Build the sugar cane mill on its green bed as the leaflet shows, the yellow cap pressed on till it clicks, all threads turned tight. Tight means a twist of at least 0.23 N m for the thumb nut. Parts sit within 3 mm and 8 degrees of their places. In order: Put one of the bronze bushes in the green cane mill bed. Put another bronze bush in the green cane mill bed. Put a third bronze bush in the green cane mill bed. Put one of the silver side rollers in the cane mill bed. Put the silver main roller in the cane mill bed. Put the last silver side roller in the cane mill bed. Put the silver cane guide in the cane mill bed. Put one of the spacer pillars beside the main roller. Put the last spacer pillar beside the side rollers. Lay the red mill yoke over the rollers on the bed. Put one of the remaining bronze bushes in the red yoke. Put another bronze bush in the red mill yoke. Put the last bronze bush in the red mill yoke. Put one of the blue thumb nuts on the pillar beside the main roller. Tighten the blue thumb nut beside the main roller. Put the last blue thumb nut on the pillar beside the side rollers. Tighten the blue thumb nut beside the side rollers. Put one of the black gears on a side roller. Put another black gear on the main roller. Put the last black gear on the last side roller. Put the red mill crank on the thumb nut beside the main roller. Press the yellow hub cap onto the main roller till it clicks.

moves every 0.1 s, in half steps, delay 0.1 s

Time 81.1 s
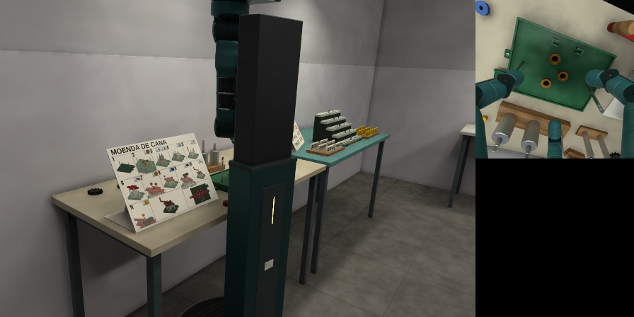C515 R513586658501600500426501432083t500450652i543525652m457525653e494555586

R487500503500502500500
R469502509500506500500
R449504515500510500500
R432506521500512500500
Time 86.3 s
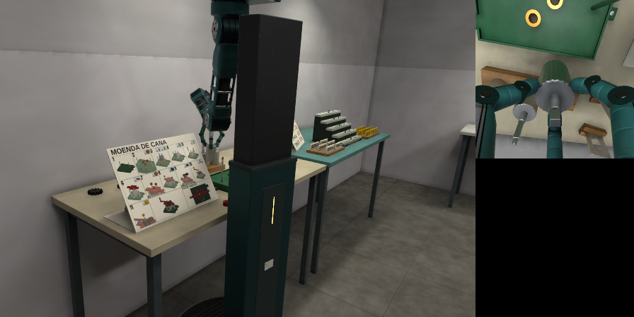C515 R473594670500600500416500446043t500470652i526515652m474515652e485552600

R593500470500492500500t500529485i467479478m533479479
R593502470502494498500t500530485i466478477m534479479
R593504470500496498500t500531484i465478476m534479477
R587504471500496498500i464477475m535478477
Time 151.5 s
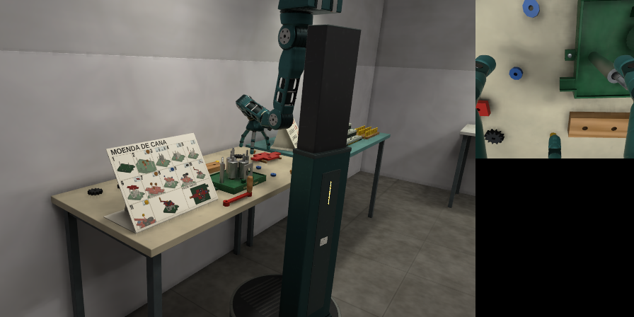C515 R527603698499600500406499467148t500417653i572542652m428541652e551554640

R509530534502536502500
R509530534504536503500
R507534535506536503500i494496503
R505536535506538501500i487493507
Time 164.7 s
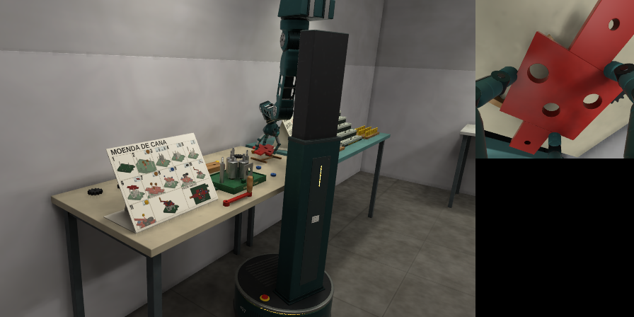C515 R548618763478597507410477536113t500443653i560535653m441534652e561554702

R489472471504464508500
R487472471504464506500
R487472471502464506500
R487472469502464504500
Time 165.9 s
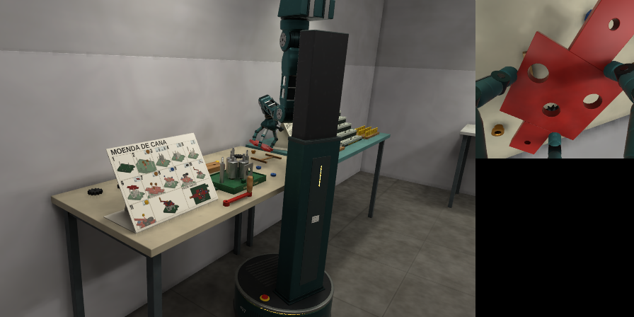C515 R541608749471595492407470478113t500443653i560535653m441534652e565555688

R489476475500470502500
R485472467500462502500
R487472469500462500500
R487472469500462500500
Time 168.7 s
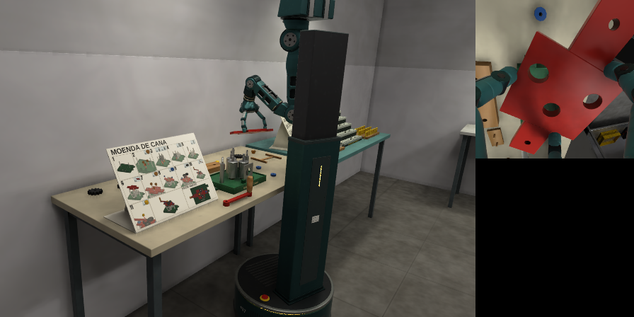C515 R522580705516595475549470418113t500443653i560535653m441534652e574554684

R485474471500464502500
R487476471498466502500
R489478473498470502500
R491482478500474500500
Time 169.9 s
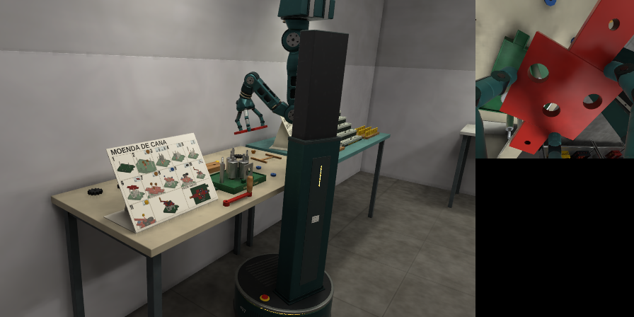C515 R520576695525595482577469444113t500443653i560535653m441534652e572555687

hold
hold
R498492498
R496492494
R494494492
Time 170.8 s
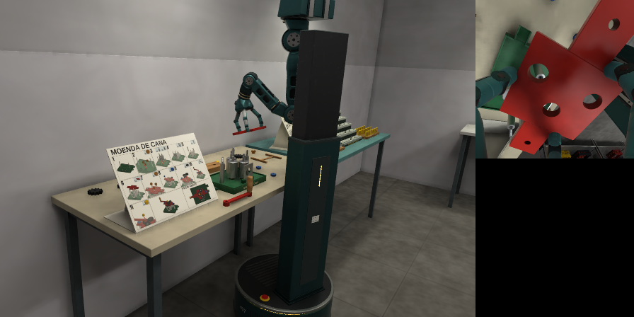C515 R518577692525595482577469444113t500443653i560535653m441534652e571555687

R476498461
R470498453498500502500
R466498444
R461498438498500504500
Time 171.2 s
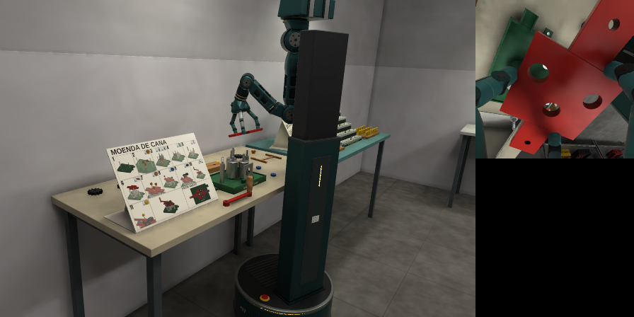C515 R514578684524595482578470445113t500443653i560535653m441534652e568555688

R461498436
R461498436498498502500
R465496440
R470496449t500528495i452473493m548473492
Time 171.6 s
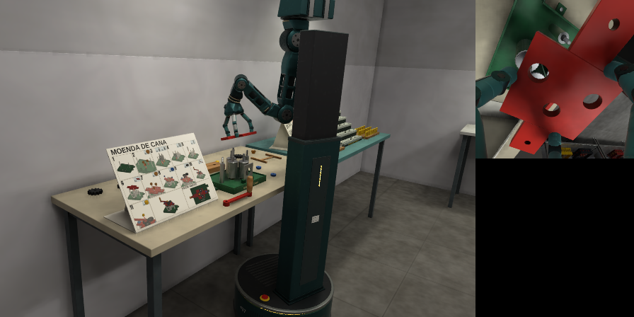C515 R504579669523596482579471446113t500443654i560535653m441534652e560555687

R480494461500502500500
R487494471
R497496486498500498500
R504500498500500498500
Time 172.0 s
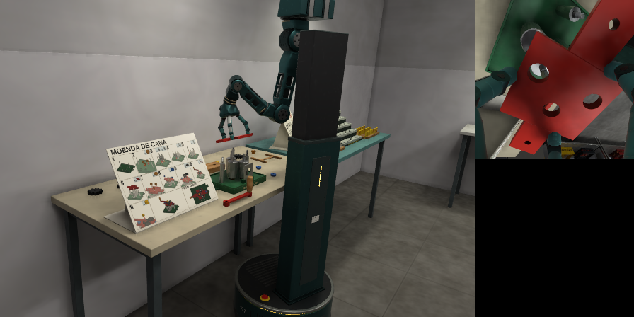C515 R500580661523596482578471445113t500443653i560535653m441534652e554554683

R508504502508502506500
R508510500513502517500
R510514498517502523500
R508518498519504525500
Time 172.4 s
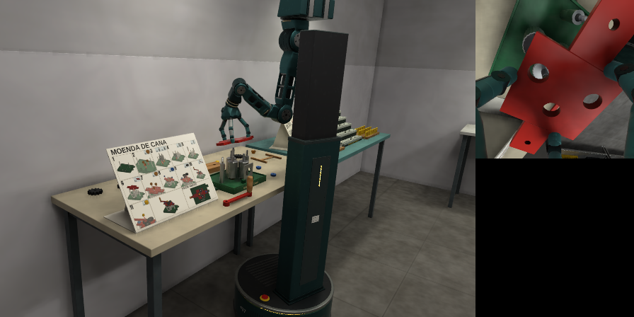C515 R501584661515598489579481442113t500443653i560535653m441534652e557554684

R508528498517502523500
R506538500513500519500
R504540502
R502536500502502502500
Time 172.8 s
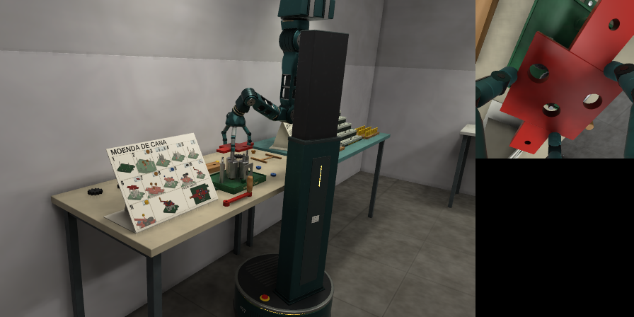C515 R502591661501600500580499440113t500443653i560535653m441534653e565555688

R500524500
R502514500
R502502500
hold
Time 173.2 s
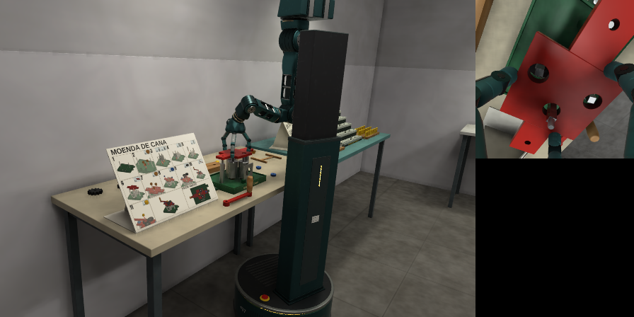C515 R502599661500600501580500439113t500443653i560535653m441534653e567555690

hold
Ri451473493m549473492
Ri451473493m549473492
R500490500i451473493m549473492
R500488500i451473493m549473491
Ri451473493m549473491
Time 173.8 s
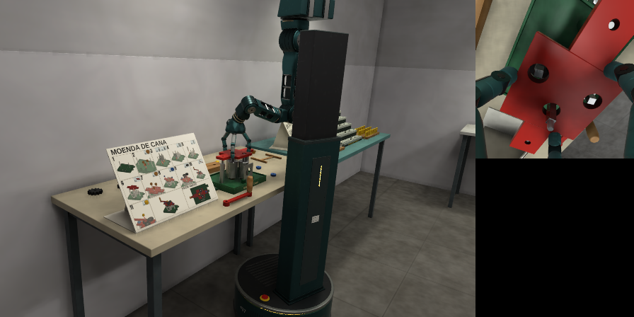C515 R502599661500600501580500440113t500443653i560535653m441534653e567555690

Ri451473493m549473491
Ri451473493m549473491
Ri451473493m549473491
R502496500i451473493m549473491
R502502500i451473493m549473491
R502510500i451473493m549473491
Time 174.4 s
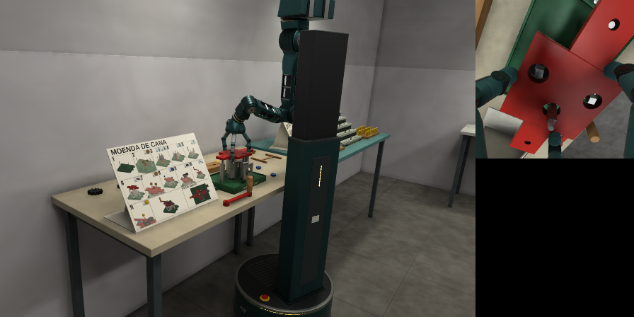C515 R502599661500600501580500439113t500443653i560535653m441534653e567555690

R502514500498500500500i451473493m549474491
R502516500i451473492m549474491
R500510500i451473492m549474491
R502502500i451473493m549474491
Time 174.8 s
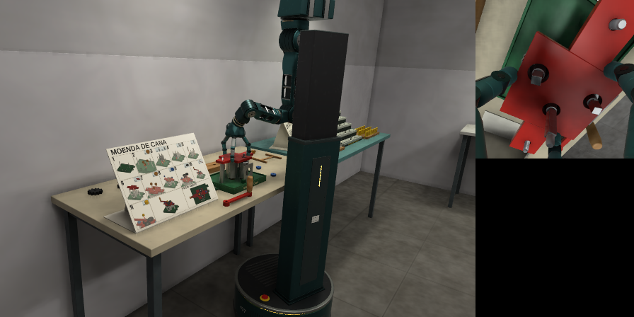C515 R502604661500600500580500439113t500443653i560535653m441534653e568555691

Ri451473493m549474491
Ri451473492m549474491
Ri451473492m549474491
Ri451473492m549474491
R502502500t500514499i474486501m526486500
R500500500t500500501i500500501m500500501
Rt500499500i501500500m499500500
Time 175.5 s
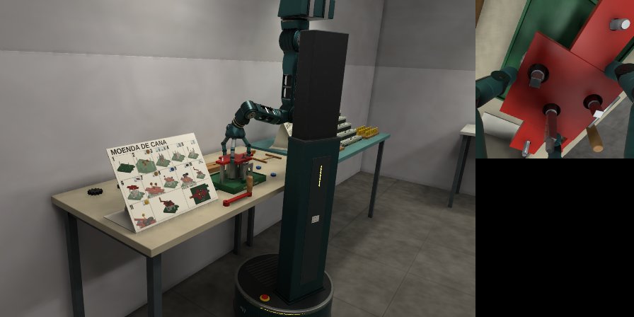C515 R502605661500600500580500440114t500443653i561535653m440534653e568555691

Rt500499500i501500500m499501500
Rt500499500i501500500m499501500
Rt500498500i501501500m498501500
Rt500486500i507504500m493504500
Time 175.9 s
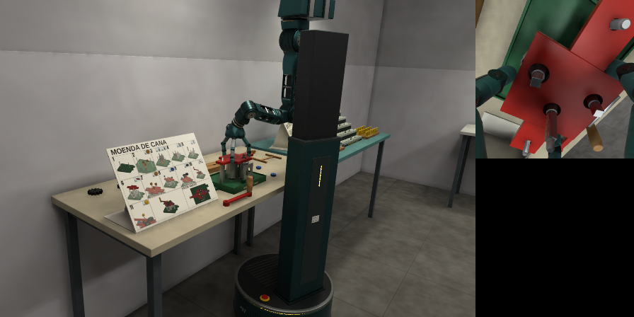C515 R502605661500600500580500440120t500440654i564537653m438536653e568555690

Rt500485499i508505500
Ri504503500m497502500
Ri499499500m501499500
Ri496498500m503498500
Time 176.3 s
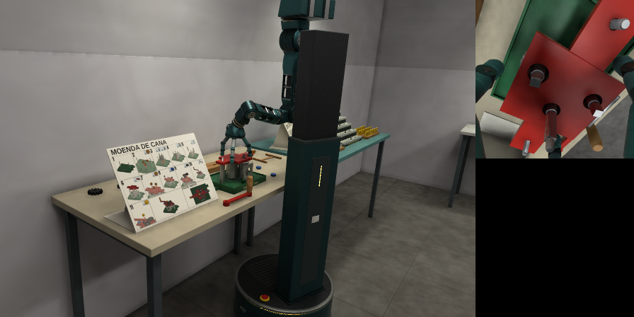C515 R502605661500600500580500440140t500426653i571541653m432539653e568555690

R502498500t500499500i496498500
hold
R500498500
hold
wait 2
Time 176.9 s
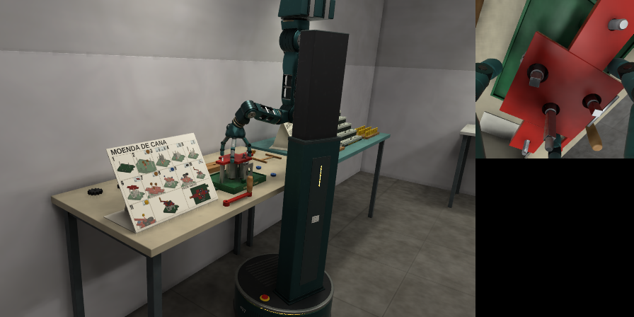C515 R502604661500600500580500439135t500424653i566538653m435538653e568555691

hold
R500492500
R500482500
R500468500
R502456502
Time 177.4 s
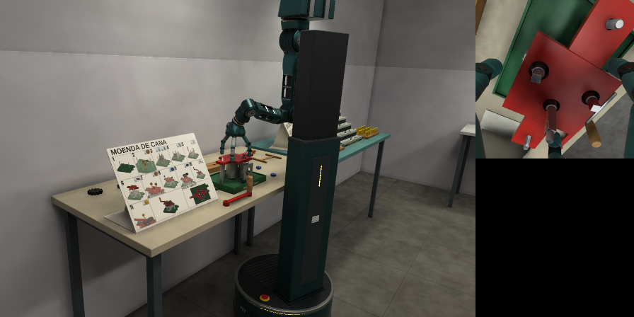C515 R502602661500600500580500439135t500424653i566538653m435538653e568555690

R500450500
R500454500
R500468500
R500486500
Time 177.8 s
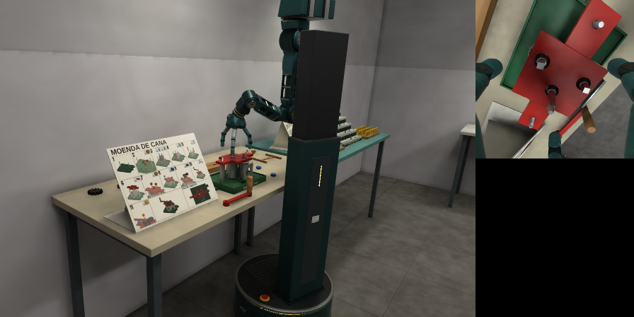C515 R502593661500600499580500439135t500424653i566538653m435538653e566555689

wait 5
R498500500
hold
hold
hold
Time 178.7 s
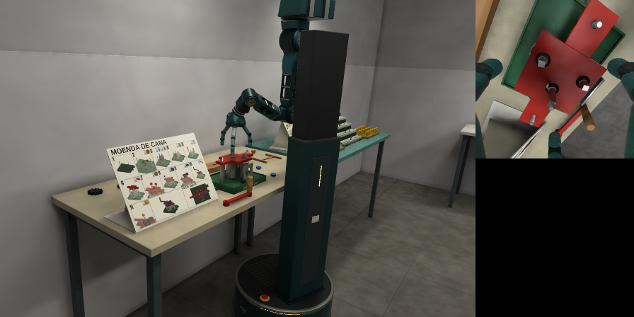C515 R502591661500600500580500439135t500424653i566538653m435538653e566555689

R502492510500502500500t500504500i496498500m504497500
R501480524500504500500t500509500i491495500m509495500
R504470544498508500500t500510500i491495500m510494500
R507464562498512500500t500508500i491495500m510494500
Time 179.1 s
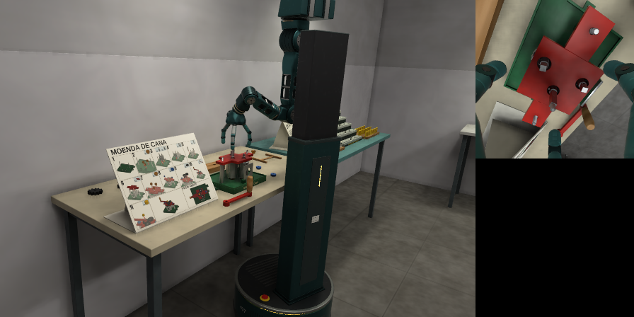C515 R502588664500600499578500438121t500431653i560535653m441534653e566555689

R510470585498516498500t500505500i491495500m510494500
R511480603498518498500t500505500i491495500m510494500
R515494611500520498500t500506500i491495500m510494500
R517506611502520500500t500507500i491495500m510494500
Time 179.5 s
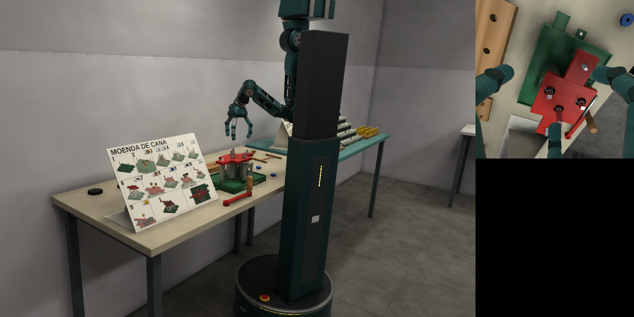C515 R504583683501600497570497429098t500439653i549528653m453527653e571555690

R517516609502518500500t500508500i490494500m510494500
R519522609502518498500t500508500i490494500m510494500
R521526609504518498500t500508500i490494500m511494500
R521530607504516500500t500511500i489494500m510494500
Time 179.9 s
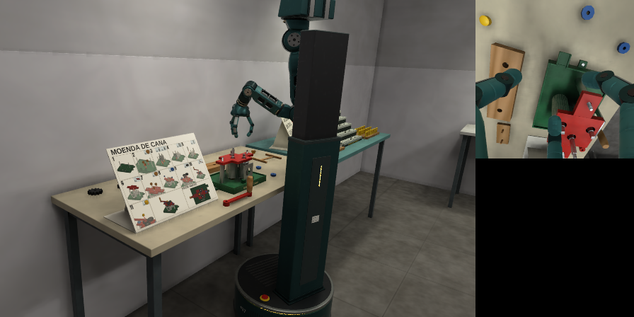C515 R508586706502600496560496420073t500449653i538522653m465520653e578554687

R523530605504516500500t500512500i490494500m505497500
R525530605504516500500t500512500i495497500m504498500
R525532607504516500500t500509499i498499499m501499499
R527534607504516500500t500508498i488493496m512493496
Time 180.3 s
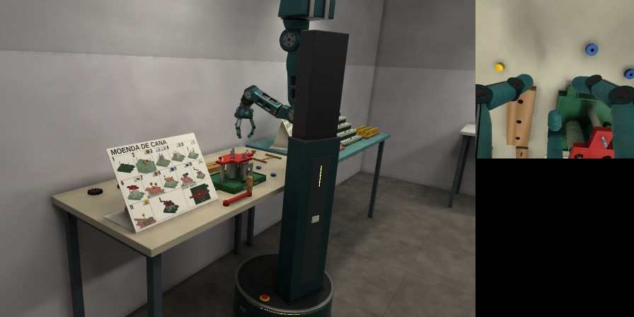C515 R513593729501600498550497413050t500463653i528516653m473516653e576554682

R527532605504516500500t500503500i499499500m501500500
R527532605502516500500t500503499i497498499m503498499
R527532607502516500500t500502501i504503502m495503502
R527532607504516500500i503502501
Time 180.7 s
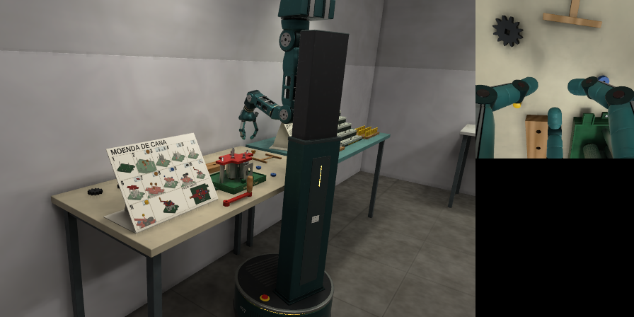C515 R518599748501600498541498409040t500468652i523513652m477513651e567555685

R527532605504516500500
R527534603502516500500
R527534603502516500500
R525536605502516500500
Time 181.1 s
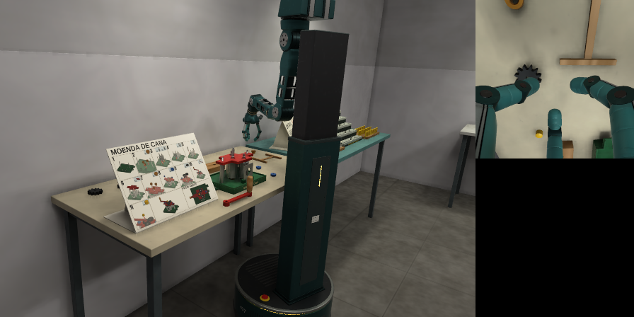C515 R525606773500600498528499404043t500470653i526515653m474515653e560554697

R525536605502514500500
R526538599502514500500
R522542589502512500500
R517544573502510498500
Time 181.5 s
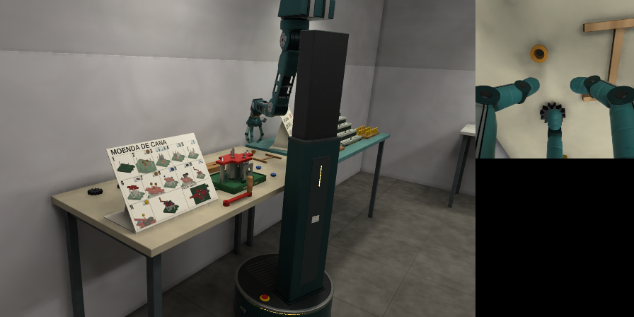C515 R530614795499600498517499402043t500470653i526515653m474515653e556550714

R510540544504506498500
R503532518504504500500
R498518504
hold
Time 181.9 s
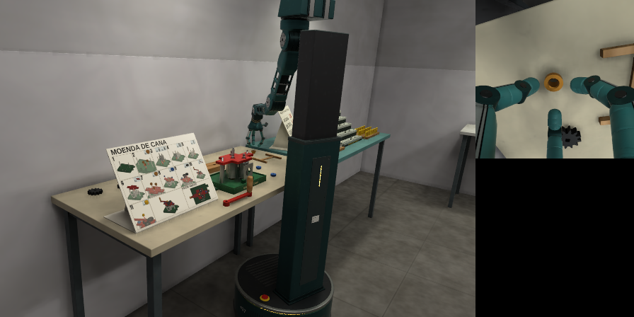C515 R533622803500600499513499401043t500470653i526515653m474515653e554546725

hold
hold
R498514498
R496528496
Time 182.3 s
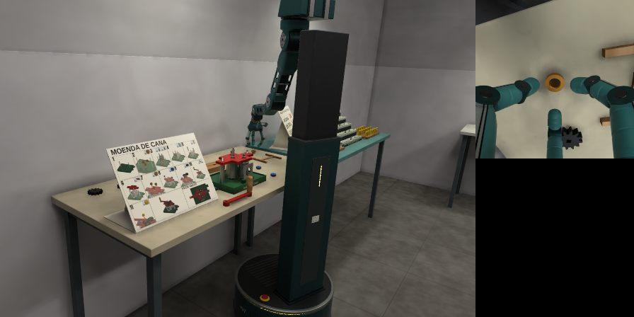C515 R532622803500600500513500401043t500470653i526515653m474515653e553546725

R496538496
R498538498
R500530500
R500520500500500500500
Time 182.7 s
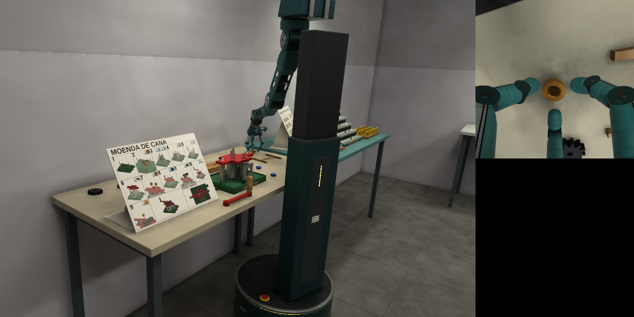C515 R532630802500600500513500401043t500470653i526515653m474515653e552544728

R500510500
hold
hold
hold
R502500500t500506500i495497500m505497500
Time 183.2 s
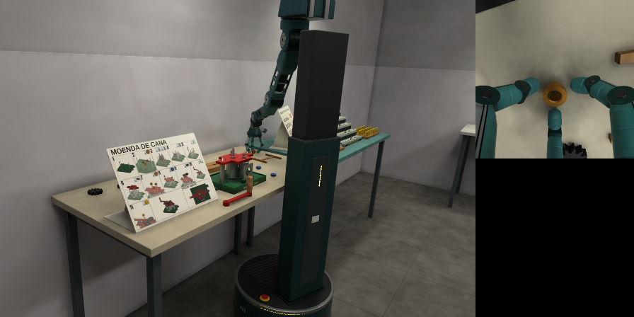C515 R532632803500600500513500401043t500470653i526515653m474515653e552543730

R502500500500498500500t500512500i490494500m510494500
R502500500t500504498i494497498m506497498
Rt500514494i482489491m518489491
Rt500524488i471483481m529483481
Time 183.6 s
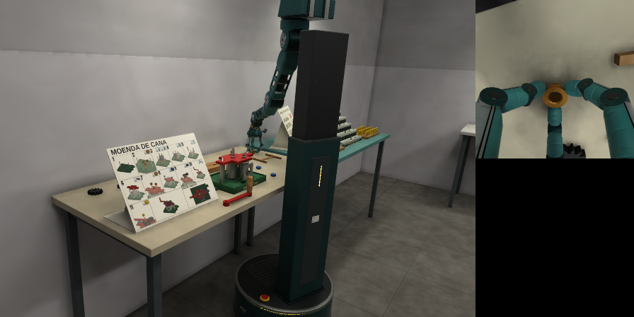C515 R532632803500600500514500401027t500478652i519511652m481511652e552543730

Rt500530483i465480474m535480474
Rt500529483
Rt500529483i466480474m534480474
R500492500
R498484496
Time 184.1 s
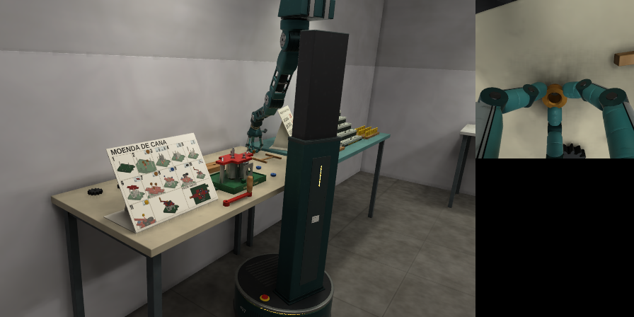C515 R532632803500600500514500401022t500481651i517510651m483510651e552543730

R493476482500496498500
R488470461500492498500
R483462441500490500500
R479456423498486500500
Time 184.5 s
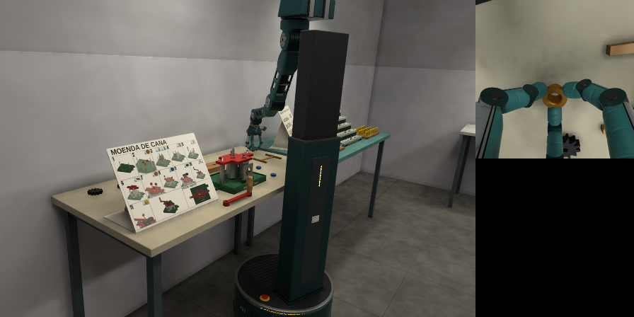C515 R531627799501600500517500401022t500481651i517510651m483510651e553547722

R474458413498484500500
R472462409498484498500
R472464407498484498500
R472464407498484498500
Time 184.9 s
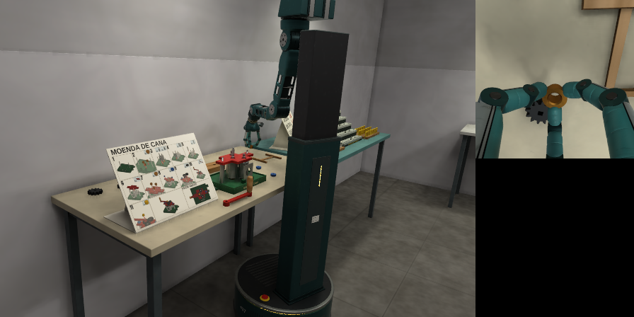C515 R526619784501600500526500403022t500481651i517510651m483510651e557553705

R472464407498482500500
R472466407498482500500
R472466405498482500500
R470466405498484498500
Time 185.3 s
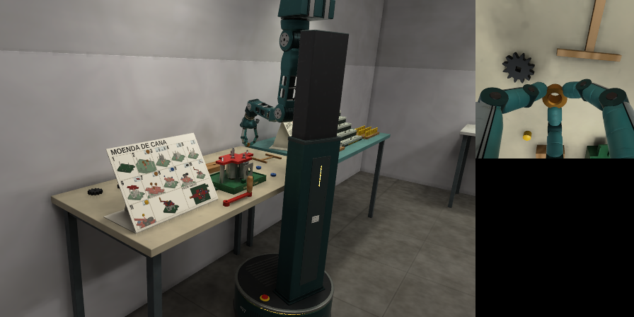C515 R520611761502600500539499408022t500481651i517510651m483510650e563555690

R472468405498484498500
R472468405498482500500
R472466405496482500500
R472466405496482500500
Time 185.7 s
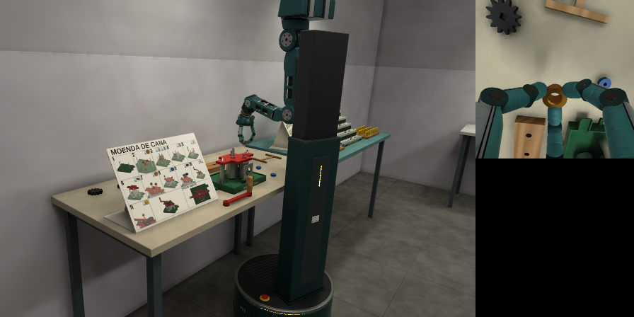C515 R515603741503600501551499414022t500481651i517510651m483510650e571554682

R472468405498482500500
R474468405498482500500
R476468403496482500500
R476468403496482500500
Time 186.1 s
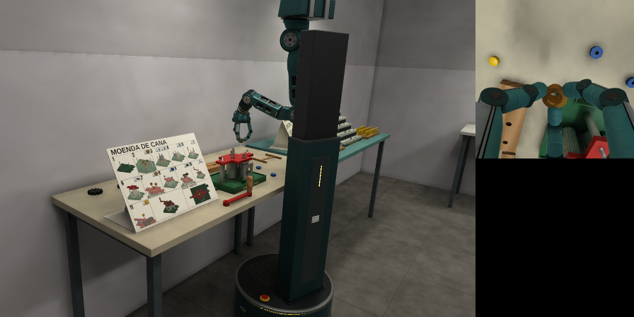C515 R509596721504600501562498421022t500481651i517510651m483510650e578554683

R478468401498482500500
R480468401498482500500
R484470401498482502500
R485470399498480502500
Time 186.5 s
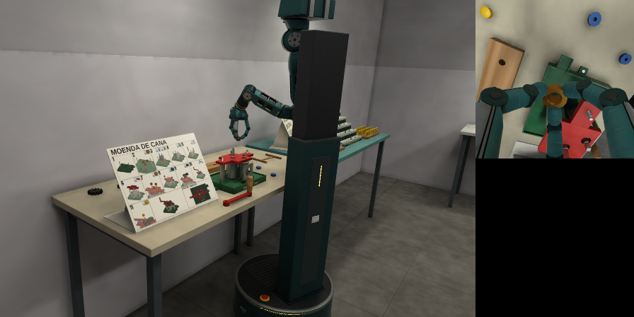C515 R506589700504600501571498430022t500481651i517510651m483510650e578554688

R485470399498480502500t500529482
R485472397496480502500
R487474397496480502500
R487478397498480502500
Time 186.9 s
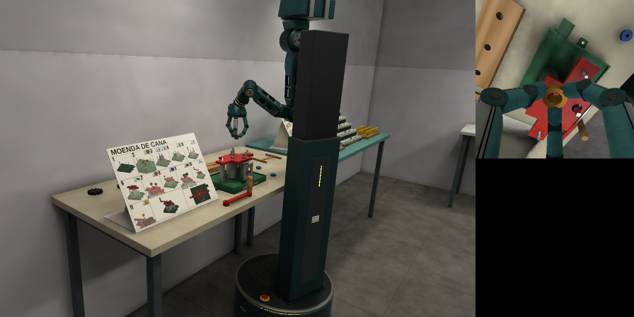C515 R503583679502600501581499441022t500481651i517510651m483510650e571555691

R486486403498482500500
R490498417498484500500
R492510448
R497518476498496500500
